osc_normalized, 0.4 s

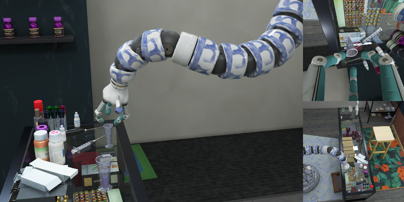R 713 -537 116, 11 -41 -91, 65 -66 37, 43, tips 0 -30 146, 26 15 146, -26 15 146. Camera 1123 479 572, -47 -81 -34, -87 50 0

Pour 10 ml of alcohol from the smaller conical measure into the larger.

[-0.001, -0.011, -0.202, 0.000, 0.000, 0.000, 0.39, 0.000, 0.000, 0.000, 0.000, 0.000, 0.000, 0.000, 0.000, 0.000]
